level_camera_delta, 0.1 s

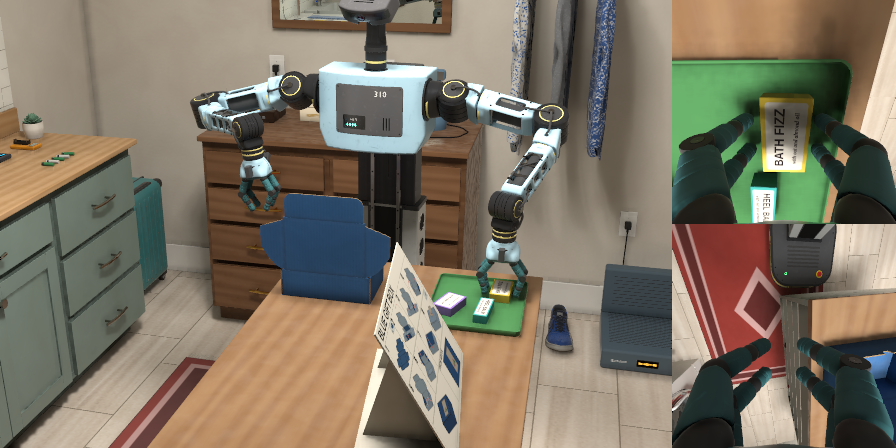R -215 823 2301, 13 99 -4, 94 -14 -32, 26, tips 18 -21 131, 19 21 131, -19 21 131, -19 -22 131. L 408 958 2028, 0 100 0, 96 0 -28, 62, tips 19 39 131, 19 -39 131, -19 -39 131, -19 39 131. Base. Camera 1842, 0 36 93, 100 1 0

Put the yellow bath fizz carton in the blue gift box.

R500500500500500500501t500500500i500500500m500500500r500500500 L500500500500500500491t500495500i500505500m500505500r500495500
